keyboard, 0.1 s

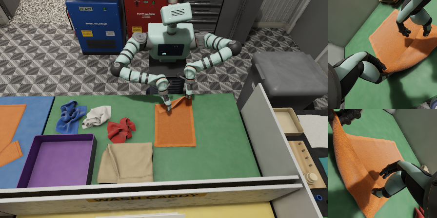R 71 1099 803, -7 99 14, 45 16 -88, 41, tips 12 12 104, 18 66 105, 3 66 105. L 208 1057 866, -3 98 21, -15 -21 97, 0, tips 13 -33 103, 18 -45 104, 4 -46 104. Base. Camera 1953, 4 81 58, 100 -5 0

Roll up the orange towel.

R> d4 f3 i1 j1 x1 L> x1
